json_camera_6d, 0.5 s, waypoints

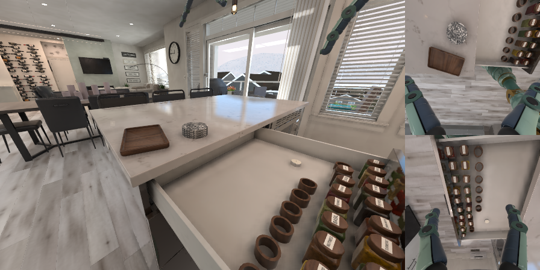R 194 -101 141, 0 93 38, -67 -28 69, 83, tips 0 -49 96, 0 49 97. L -8 -260 314, 0 92 38, 67 28 -69, 83, tips 0 73 79, 0 -73 80. Camera 334, 0 -92 -38
{"right": {"position": [0.194, -0.101, 0.141], "rotation": [-0.742, 0.255, -0.620, -0.671, -0.280, 0.687], "gripper": 0.083, "thumb": [0.000, -0.049, 0.096], "index": [0.000, 0.049, 0.097]}, "left": {"position": [-0.008, -0.260, 0.314], "rotation": [0.742, -0.256, 0.620, 0.670, 0.281, -0.687], "gripper": 0.083, "thumb": [0.000, 0.073, 0.079], "index": [0.000, -0.073, 0.080]}}

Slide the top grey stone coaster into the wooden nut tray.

{"right": {"position": [0.194, -0.101, 0.141], "rotation": [-0.742, 0.256, -0.620, -0.671, -0.281, 0.686], "gripper": 0.083, "thumb": [0.000, -0.049, 0.096], "index": [0.000, 0.049, 0.097]}, "left": {"position": [-0.010, -0.136, 0.425], "rotation": [0.579, -0.591, 0.562, 0.783, 0.212, -0.584], "gripper": 0.083, "thumb": [0.000, 0.074, 0.079], "index": [0.000, -0.072, 0.081]}}
